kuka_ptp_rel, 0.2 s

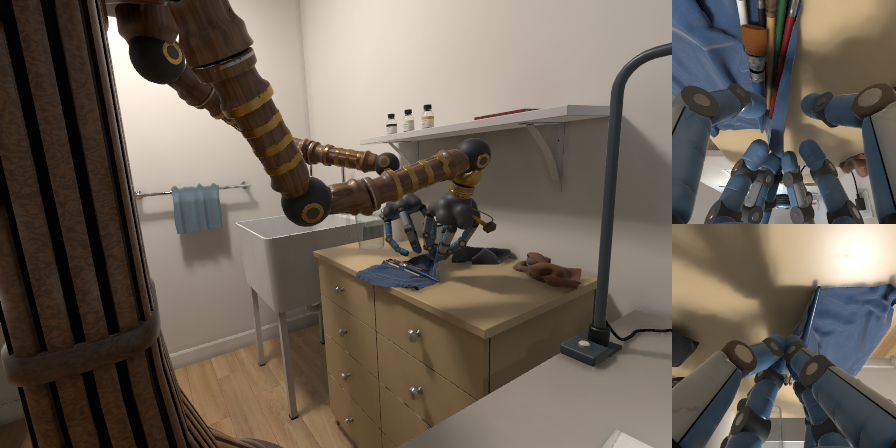R joints -37 30 52 87 -2 -111 -146, 697 -125 223, 0 37 -93, -70 66 26, 5, tips 0 -9 181, 9 2 183, 0 16 181, -11 0 184. L joints 31 63 -100 82 83 -56 -87, 700 -25 219, -1 -46 -89, 71 62 -33, 51, tips 0 36 179, 36 0 179, 0 -36 179, -36 0 179. Torso joints 464. Base. Camera 0 -781 494, 48 86 -18, 86 -50 -7

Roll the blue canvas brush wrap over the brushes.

R: GRIP(0.0)
L: PTP_REL {A1 -0.36, A2 -0.42, A3 -0.03, A4 -0.54, A5 -0.24, A6 0.27, A7 -0.15}
L: GRIP(51.6)
